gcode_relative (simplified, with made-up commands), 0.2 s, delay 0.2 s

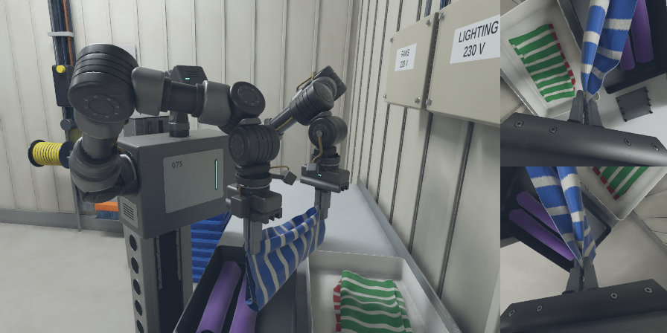R 506 -122 241, 0 0 -100, 100 0 0, 4. L 504 123 242, 0 0 -100, -100 -1 0, 4. Base. Camera 917 -532 558, -69 68 -25, 69 72 1

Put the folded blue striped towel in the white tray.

T1 G91 G1 X0.0 Y0.0 Z0.0 A0.0 B0.0 C0.0 S6.4
T2 G91 G1 X0.1 Y-0.2 Z0.5 A0.0 B0.0 C0.0 S0.0
M100 (base) 0.0 0.0 4.2
